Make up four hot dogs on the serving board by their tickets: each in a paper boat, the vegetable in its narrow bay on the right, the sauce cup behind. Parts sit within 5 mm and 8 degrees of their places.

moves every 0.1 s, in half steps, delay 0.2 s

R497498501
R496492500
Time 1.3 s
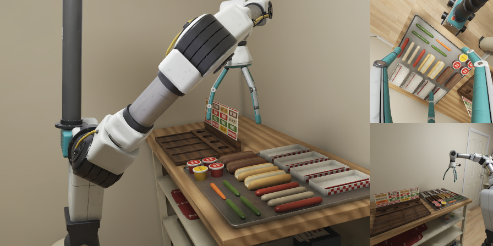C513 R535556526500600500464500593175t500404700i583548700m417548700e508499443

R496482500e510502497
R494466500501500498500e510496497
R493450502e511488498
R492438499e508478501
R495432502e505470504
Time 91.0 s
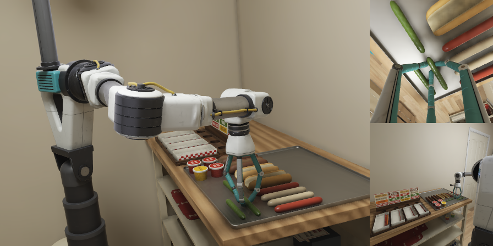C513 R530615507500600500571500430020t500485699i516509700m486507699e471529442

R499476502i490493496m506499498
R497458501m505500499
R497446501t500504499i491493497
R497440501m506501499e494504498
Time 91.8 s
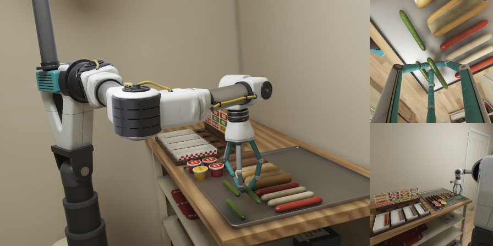C513 R530604507500600500571500430016t500487698i516509700m489506699e470529441

hold
Ri491492497m505501499
hold
R496488509i490494497m506497498
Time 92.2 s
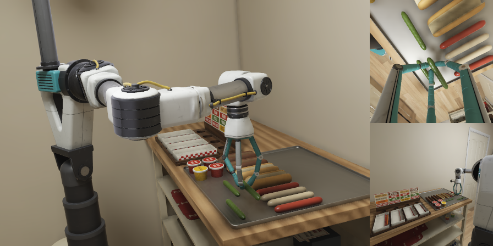C513 R530603507500600500571500430016t500487698i516509700m489506699e470529441

R493472523
R488462549500504500500
R481462578503512499500
R474472601503524499500e561494532
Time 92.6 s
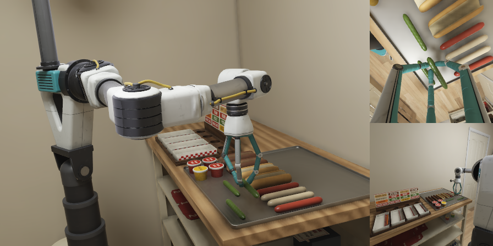C513 R530600510500600500571500430015t500487698i515509700m489504698e472528442

R472484613503536497500e567492536
R470490617503544497500e570494540
R469494615506548496500m506500498
R470494613506550496500
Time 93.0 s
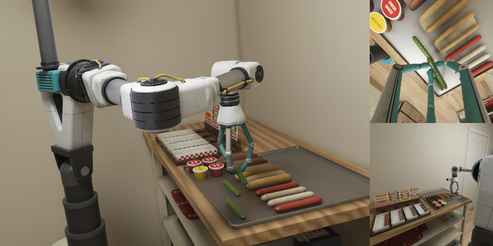C513 R526597527502600501558500419015t500487698i515509700m489504698e482527448

R469496610506550496500
R471496611506552496500
R471496611506552496500
R471496611508552497500t500504499i491493497
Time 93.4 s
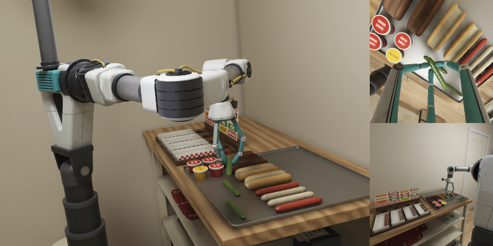C513 R522596545505600503534501406015t500487698i515509700m490504698e495523457

R469496608508550497500
R469496610506550496500
R469494610506552496500
R471494611506552496500
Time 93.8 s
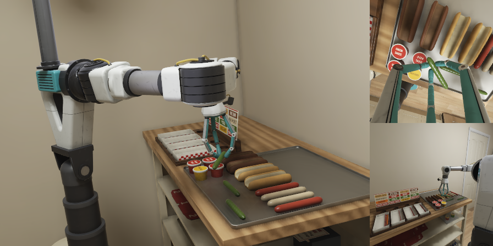C513 R518596563508600504506504400015t500487698i516509700m490504698e508520471

R471496611506552496500
R469496610506550496500i490493496m505501499
R471496611507550494500
R471494611507552494500i489494496m505499498
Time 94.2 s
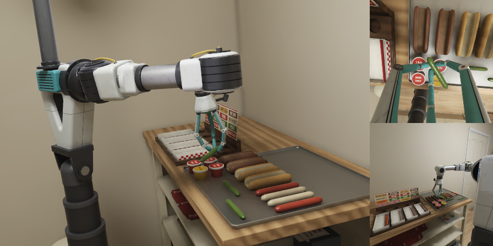C513 R514596580511599504478507403015t500487698i516509700m490504698e520517491

R469496610506552496500
R469496610508552497500
R469498615508550497500
R470502613506544496500
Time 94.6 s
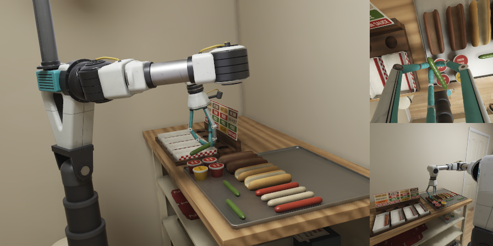C513 R510595598515599503451510413015t500488698i515509700m490504698e526515513

R471512611504536495500
R474522591503524497500e499480604
R482528564503514499500
R489526534i491493497
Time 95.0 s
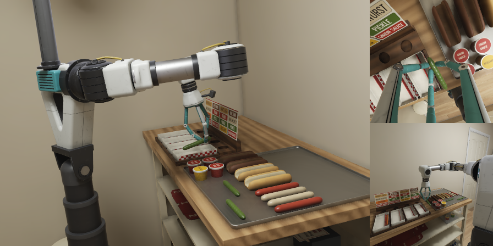C513 R506597616518598502434513426015t500488698i515509700m490504698e528515534

R494520515
R496512505
R497506503
hold
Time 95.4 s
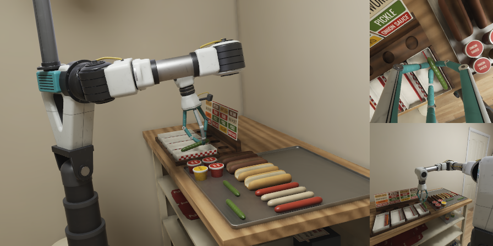C513 R505601621518598502432514428015t500487698i516509700m490504698e527514540

Rm505501499
hold
hold
hold
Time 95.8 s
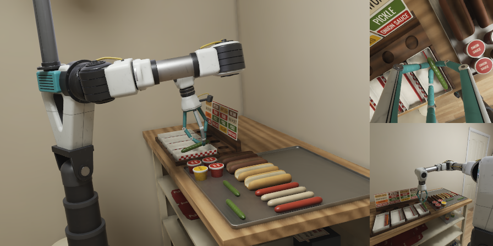C513 R505602621518598502432514428015t500488698i516509700m490505698e527514540

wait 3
R496498499
hold
hold
R496510499499500497500
R496524499
R494532500
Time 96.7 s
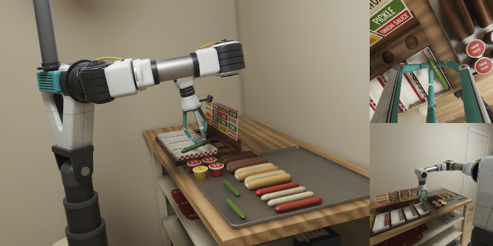C513 R505602621518598502432514428015t500488698i516509700m490505698e527514540

R496530500501500498500
R496520499
hold
hold
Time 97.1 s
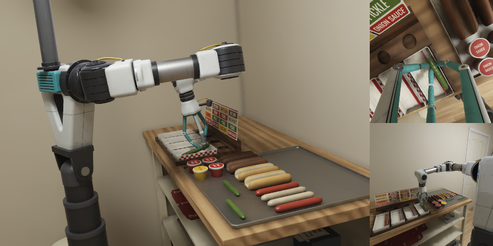C513 R505607621519598502432515428015t500488698i516509700m490505698e527516541

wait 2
Rt500502499i495496498m503500499
Rt500501500i500500501m500500501
Rt500499500i501500500m499501500
Rt500498500i501501500m498501500
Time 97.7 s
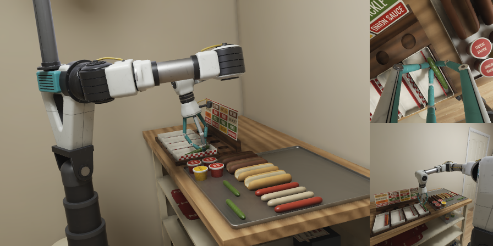C513 R505608621519598502432515428016t500487698i516509700m490505698e527516541

Rt500497500i501501499
Rt500497500i502501499m497502500
Rt500493500i504502499m493505500
Rt500493501i503501500m493505501
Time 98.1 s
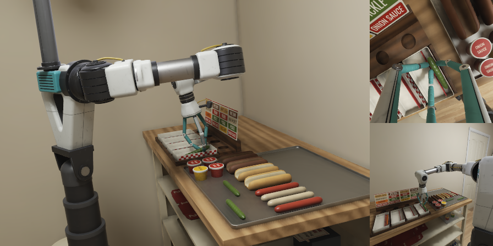C513 R505608621519598502432515428021t500485699i518511700m488506698e527516541

Ri501500500
Rm498502501
R497488501t500499500
R497470501i499500500
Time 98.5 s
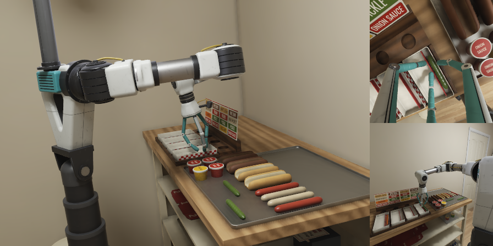C513 R505608621519598502432515428033t500477699i521512700m480511699e527516541

R499454485
R502448456500498500500
R508454424497490501500
R510470395497478501500
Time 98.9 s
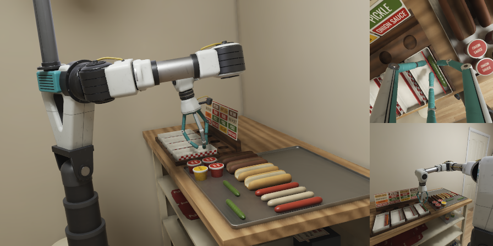C513 R505602619519598502432515428034t500477699i520512700m480511699e527514538

R512482385495466502500e493496362
R513494383494458504500e486502356
R512498389494454504500
R512500391494452504500
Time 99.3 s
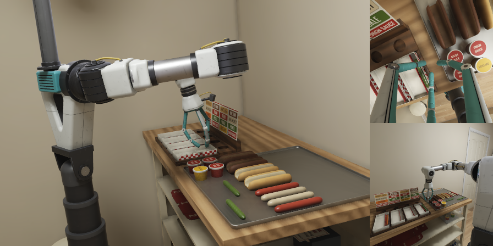C513 R507598601518598504444513418034t500477699i520512700m480511699e527513518

R511502393494452504500
R511500393494450504500
R511500393494450504500
R511500393494450504500
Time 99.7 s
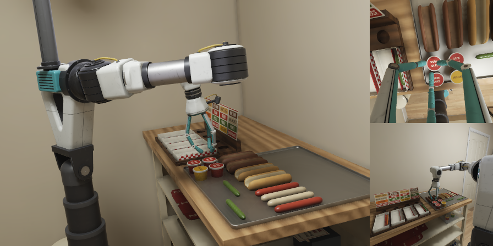C513 R509599584514599505468510406034t500477699i520512700m480511699e522516495

R511500393494452504500
R513500394492452503500
R513500394492452503500
R513500394492450503500
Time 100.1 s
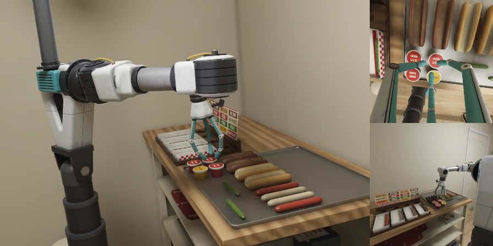C513 R512599566510599506494506400034t500477699i520512700m480511699e511519474

R511500393494450504500
R511500393494450504500e399530406
R511500393494450504500
R512500395494450504500
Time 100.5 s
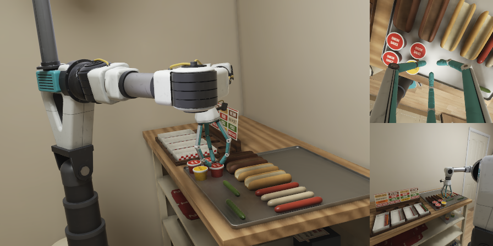C513 R514600549506600505522503402034t500477699i520512700m480511699e496523458

R512502395494450504500
R512502395494452504500
R512502391494452504500e405516447
R512500389492452503500e409516452
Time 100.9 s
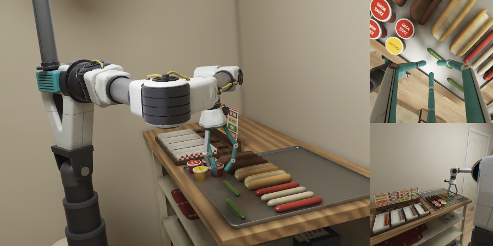C513 R516600531503600503547502412034t500477699i520512700m480511699e481527447

R512504389495456502500e412516462
R513508394495466502500e415510464
R509512409497476501500e430506476
R506516434e447506482
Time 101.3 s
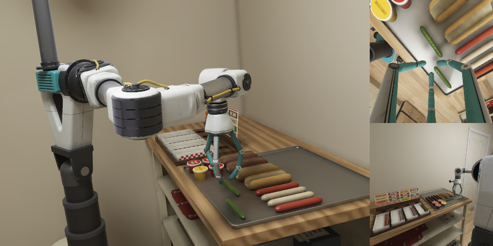C513 R518601513500600501567501426034t500477699i520512700m480511699e466529440

R503516458
R502514479498498499500
R500508489
R500504496
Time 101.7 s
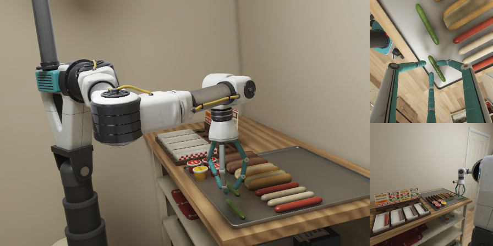C513 R519604504500600501571500430034t500477699i520512700m480511699e459530438

hold
hold
hold
hold
hold
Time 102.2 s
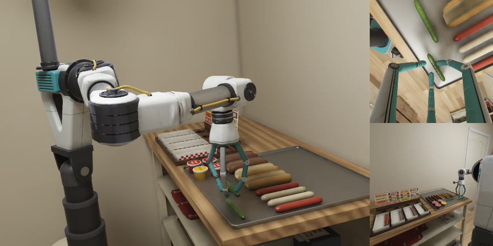C513 R519605503500600500572500430034t500477699i520512700m480511699e459530437

hold
R499498504
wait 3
R499512504
R500528504
R500542504
R501544503
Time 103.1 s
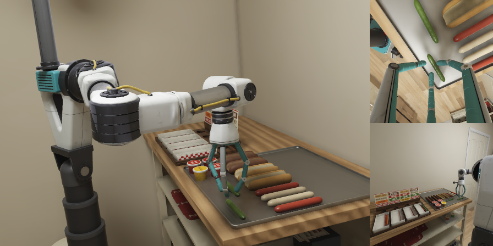C513 R519606504500600500571500430034t500477699i520512700m480511699e460529438

R499540502e502506501
R497534501e500508500
R497522501
hold
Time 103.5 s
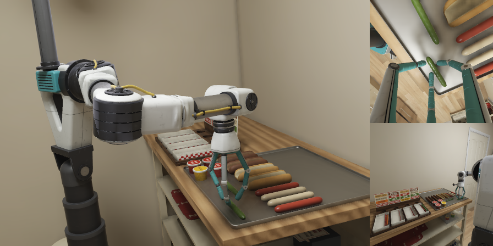C513 R520613504500600500572500430034t500477699i520512700m480511699e461530438

hold
hold
hold
Rt500505500i495497500m505497500
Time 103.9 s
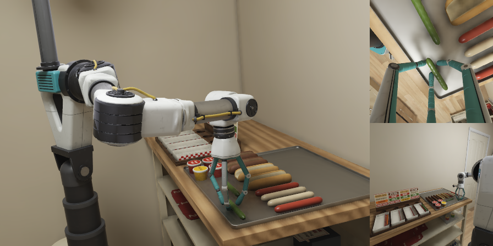C513 R520615504500600500572500430034t500477699i520512700m480511699e461530438

Rt500511500i491494500m509495500
Rt500504499i495497498m505497498
Rt500505498i491495497m508495497
Rt500504498i490495496m507497497
Rt500506499m507498499
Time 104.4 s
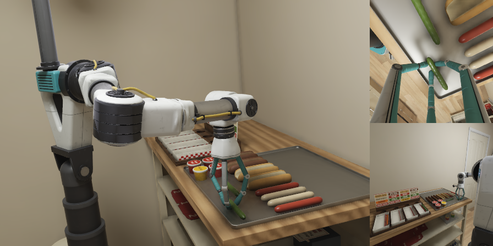C513 R520615504500600500572500430021t500483699i515509699m486507698e461530438

R499492502i491494497
R499482502t500504499m506500499
R497466501m507500498
R497452501i492494497
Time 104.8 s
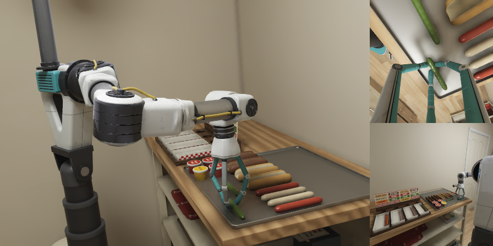C513 R520615504500600500571500430018t500486698i515509699m487506699e461530438

R497442501e494500498
R497438501e499502502
R497448501
R497466501m506501499
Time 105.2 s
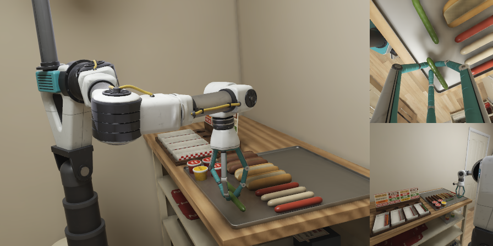C513 R520607504500600500571500430017t500486698i515509699m488506698e460530438

hold
Ri491495497m506497498
hold
hold
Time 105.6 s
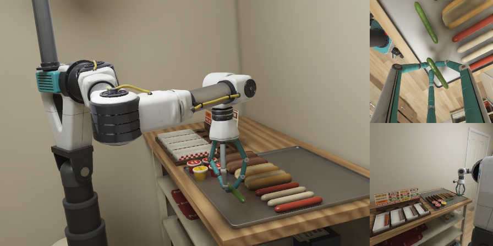C513 R520603504500600500572500430017t500486698i515509699m488506699e460529438

R495482518m506499498
R493468536500502500500
R488464566500506500500
R484468592500512500500i491494497
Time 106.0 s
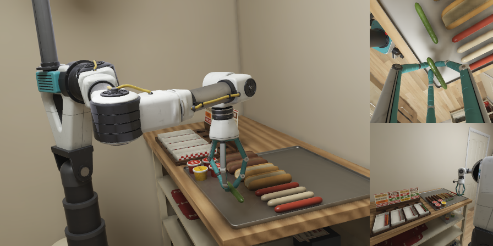C513 R519601506500600500571500430017t500486698i515509699m489505698e461529438

R479480616503522499500m505500498e586496537
R478486631503532497500
R477492634506542496500m505501499
R477494634506546496500
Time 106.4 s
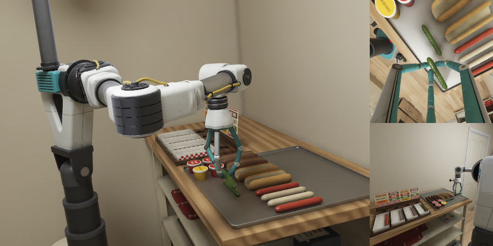C513 R517597522501600501564500423017t500486698i515508699m489505698e475528443

R475496634506548496500
R475496634506550496500
R473496633506550496500
R475496632508550497500
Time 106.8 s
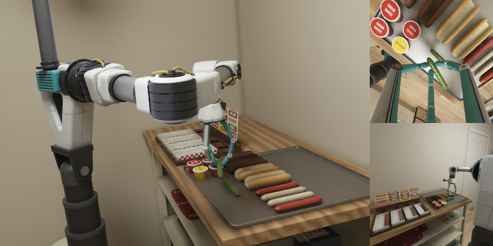C513 R514597544504600503542501409017t500486698i515509699m488505698e493523455

R474496631508550497500
R475496632508550497500
R474494631506550496500e586474629
R475494632507550494500e573474639
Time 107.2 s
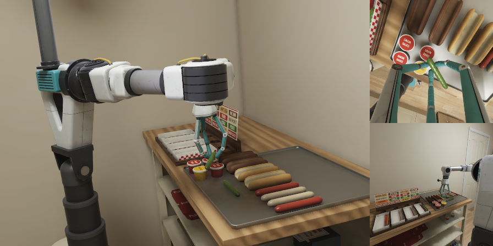C513 R510596565507600504515503401017t500486698i515509699m488505698e511519474

R473494633507550494500e564470642
R473496633507550494500
R474494631506550496500
R474494631506550496500
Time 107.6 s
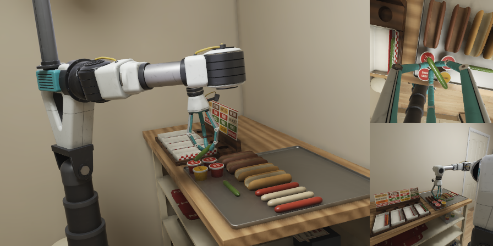C513 R507596587511599505488506401017t500486698i515509699m488505698e523514499

R474494631508550497500
R474496631508550495500
R474496631508550495500e501490644
R475496634507548494500
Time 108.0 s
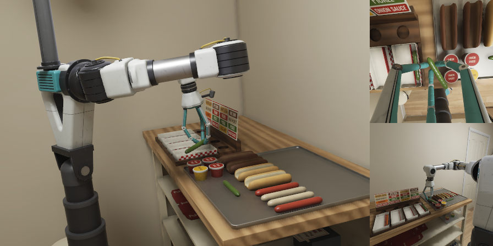C513 R504595608515599504461510408017t500486698i515509699m488505698e527512525

R474496636506546496500
R475500634506542496500
R476508624505532498500m506501499
R478518607503522497500
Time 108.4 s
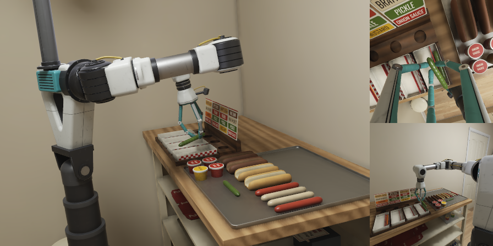C513 R501595630518598502439513422017t500486698i515509699m488505698e525511549

R484526575503512499500
R489528545503506499500i491495497m505498498
R494524521
R496516509
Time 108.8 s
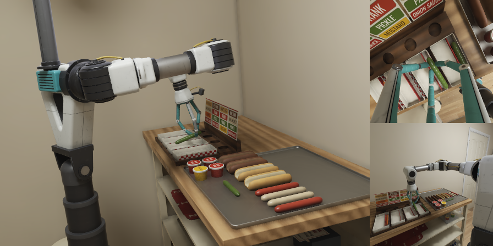C513 R498599645519598501431514429017t500486698i515509699m489505698e521514564

hold
R497504503m505500498
hold
Ri491494497
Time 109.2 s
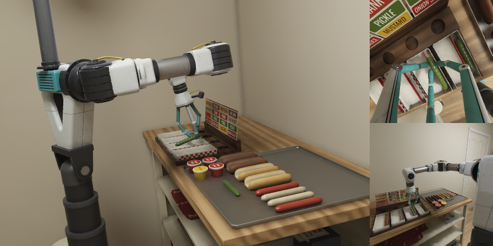C513 R498601646519598502431515429016t500486698i515509699m489505698e521515565

hold
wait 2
Rm505501499
R496498499
hold
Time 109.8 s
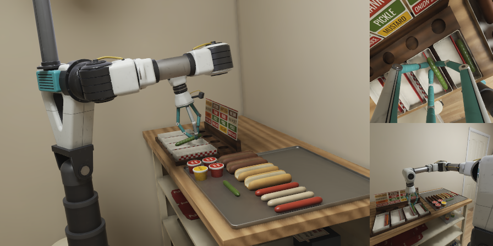C513 R498602646519598502431515429016t500486698i515509699m489505698e521515565

R495498496
hold
hold
hold
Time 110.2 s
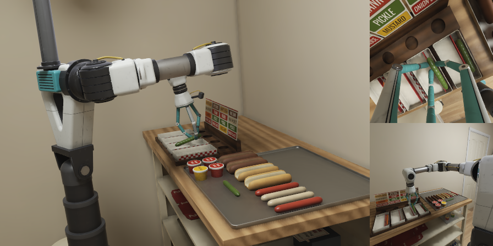C513 R498602646519598502431515429017t500486698i515509699m489505698e521515565

hold
R497510503
R497524503498498499500
R497532503
R497530503
R496518500
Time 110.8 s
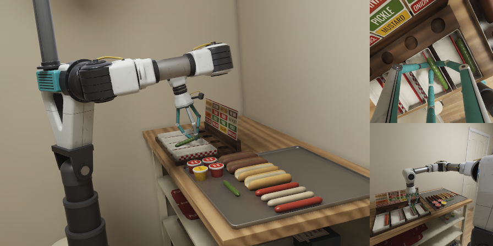C513 R498604646519598502432515429017t500486698i515509699m489505698e521517566

hold
hold
hold
hold
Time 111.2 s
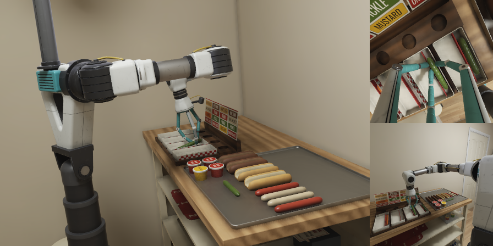C513 R498607646519598502432515428017t500486698i515509699m489505698e521518566

Rt500502500i495497499m503501500
R497498501t500501500i500500501m500500501
Rt500499500i501500500m499500500
Rt500498500i501500499m498501499
Rt500497500i501500499
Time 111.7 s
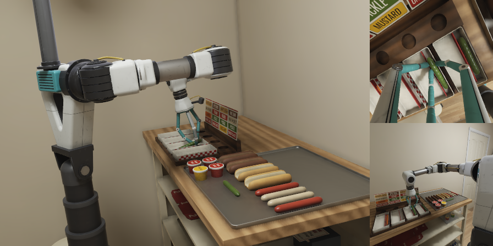C513 R498608646519598502432515428018t500486698i517510700m488506699e521518566

Rt500497500i502501500m497502500
Rt500495500i503502500m495504501
Rt500495501m495504501
Rt500496501i501501500m496504501
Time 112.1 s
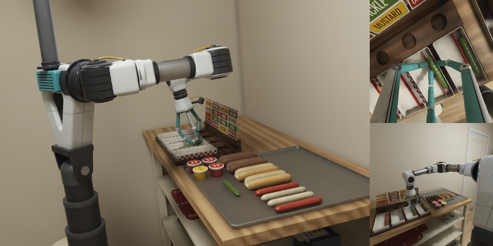C513 R498608646519598502432515428024t500482698i519510700m485507698e521518566

hold
R496488499t500499500m498501501
R496470499t500499500
R501454485500498500500e509474478
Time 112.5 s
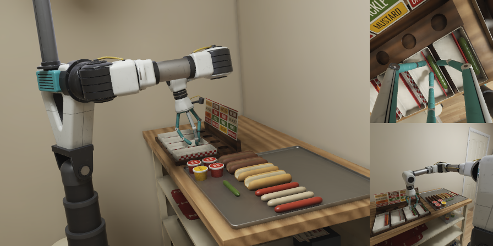C513 R498608646519598502432515428033t500478699i520512700m481511699e521518566

R507448460500496500500e515470454
R514456428500488500500e526474420
R520468403497478501500e529482396
R522484393497466503500
